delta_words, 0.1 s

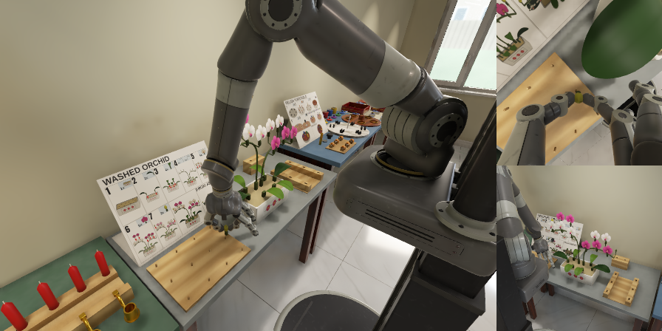R -59 581 618, 3 98 20, 99 -5 9, 10, tips 0 -19 175, 30 96 175, 0 15 177, -30 98 175. Base. Camera 642, 1 48 88, 100 -3 0

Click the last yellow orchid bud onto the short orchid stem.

R right 25 up 25 away 2 cw 2 tipright 1 close 10t500521491i500499501m500467483r500497501 B500500500
